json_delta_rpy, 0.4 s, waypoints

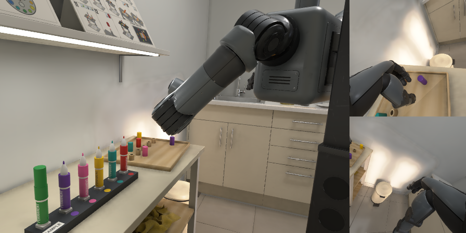R 380 -424 282, 0 -1 -100, 100 -1 0, 96, tips 17 -13 122, 29 106 123, 6 107 125, -18 107 121. L 561 48 91, -1 1 -100, -95 30 1, 32, tips 17 -22 124, 26 -70 124, 6 -71 125, -13 -40 66. Base. Camera -230 814 358, 69 -70 -18, -71 -71 4

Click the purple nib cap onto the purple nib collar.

{"right": {"position": {"x": -0.1, "y": -0.6, "z": 0.0}, "rotation": {"roll": 0.4, "pitch": 0.1, "yaw": 0.5}}, "left": {"position": {"x": 17.8, "y": -42.3, "z": -13.9}, "rotation": {"roll": -0.3, "pitch": -0.2, "yaw": 0.1}, "thumb": {"thumb_x": 0.1, "thumb_y": 0.3, "thumb_z": 0.0}, "index": {"index_x": 0.5, "index_y": -0.7, "index_z": 0.0}, "middle": {"middle_x": 0.0, "middle_y": 0.3, "middle_z": 0.0}, "ring": {"ring_x": -0.2, "ring_y": 0.0, "ring_z": 0.1}}, "base": {"forward": -0.2, "left": 0.7, "turn_left": 0.0}}
